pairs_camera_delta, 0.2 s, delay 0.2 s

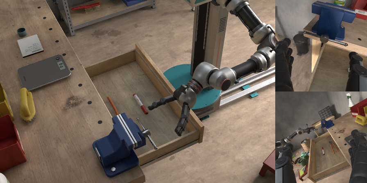R -337 -477 1615, 36 72 -60, -84 53 13, 126, tips 0 -75 145, 23 74 147, 0 74 147, -23 74 147. L 105 101 1296, -68 73 -7, -66 -56 50, 126, tips 0 75 145, 23 -74 147, 0 -74 147, -23 -74 147. Base. Camera 1255, -6 -68 -73

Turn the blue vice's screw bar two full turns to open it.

R: position x=+0 y=-1 z=+0 | L: position x=+3 y=+13 z=-18 rotation rx=-0.9 ry=-1.7 rz=-8.0 thumb thumb_x=+0 thumb_y=+0 thumb_z=+0 index index_x=+0 index_y=+0 index_z=+0 middle middle_x=+0 middle_y=+0 middle_z=+0 ring ring_x=+0 ring_y=-1 ring_z=+1 | base forward=+0 left=+0 turn_left=+0.0
